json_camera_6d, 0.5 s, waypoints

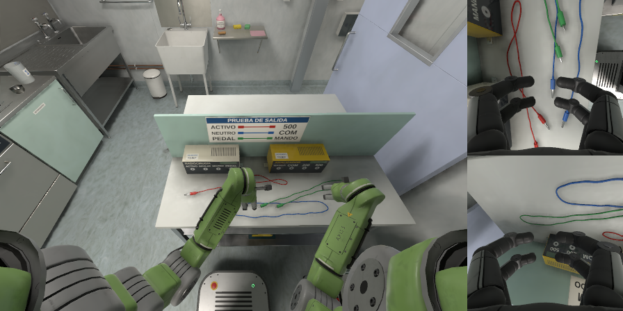R 424 141 712, 31 13 94, -95 13 30, 30, tips 19 -23 131, 18 23 131, -18 23 131, -18 -23 131. L 72 167 754, 20 36 91, 1 93 -37, 31, tips 18 23 131, 18 -23 130, -18 -23 131, -18 23 131. Base. Head 0 52. Camera 807, 0 -61 -79
{"right": {"position": [0.424, 0.141, 0.712], "rotation": [0.088, 0.982, -0.164, -0.945, 0.134, 0.297], "gripper": 0.030, "thumb": [0.019, -0.023, 0.131], "index": [0.018, 0.023, 0.131], "middle": [-0.018, 0.023, 0.131], "ring": [-0.018, -0.023, 0.131]}, "left": {"position": [0.072, 0.167, 0.754], "rotation": [0.979, -0.081, -0.188, 0.006, 0.929, -0.371], "gripper": 0.031, "thumb": [0.018, 0.023, 0.131], "index": [0.018, -0.023, 0.130], "middle": [-0.018, -0.023, 0.131], "ring": [-0.018, 0.023, 0.131]}, "base": [0.000, 0.000, 0.000], "head": [-0.001, 0.909]}

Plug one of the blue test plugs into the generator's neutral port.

{"right": {"position": [0.423, 0.142, 0.709], "rotation": [0.088, 0.983, -0.162, -0.945, 0.134, 0.298], "gripper": 0.030, "thumb": [0.019, -0.023, 0.131], "index": [0.018, 0.023, 0.131], "middle": [-0.018, 0.023, 0.131], "ring": [-0.018, -0.023, 0.130]}, "left": {"position": [0.070, 0.185, 0.768], "rotation": [0.995, -0.043, -0.091, -0.008, 0.867, -0.499], "gripper": 0.030, "thumb": [0.018, 0.023, 0.131], "index": [0.018, -0.023, 0.130], "middle": [-0.018, -0.023, 0.131], "ring": [-0.018, 0.023, 0.131]}, "base": [-0.001, 0.000, 0.000], "head": [-0.001, 0.909]}
